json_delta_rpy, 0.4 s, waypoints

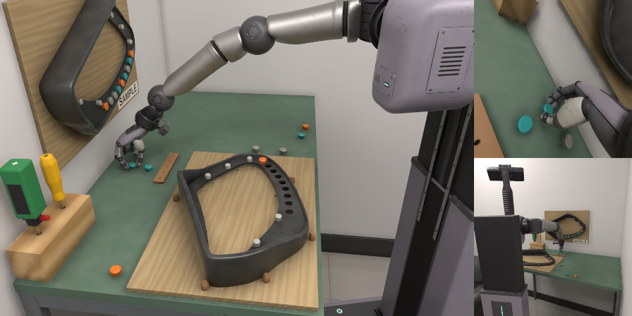R 672 -270 16, 0 0 -100, 100 7 0, 16, tips 13 26 104, 20 55 105, 5 55 105, -8 34 53. Base. Camera 516 745 583, -11 -86 -49, -99 14 -1

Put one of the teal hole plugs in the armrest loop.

{"arm": {"position": {"x": -52.1, "y": 12.2, "z": 25.4}, "rotation": {"roll": 0.0, "pitch": 0.0, "yaw": 8.6}, "grip": 0.02, "thumb": {"thumb_x": 0.5, "thumb_y": 6.5, "thumb_z": -1.8}, "index": {"index_x": -0.5, "index_y": -3.1, "index_z": -0.7}, "middle": {"middle_x": -0.1, "middle_y": -4.0, "middle_z": -1.3}, "ring": {"ring_x": 0.0, "ring_y": 0.0, "ring_z": -2.8}}, "base": {"forward": -0.1, "left": 0.0, "turn_left": 0.0}}
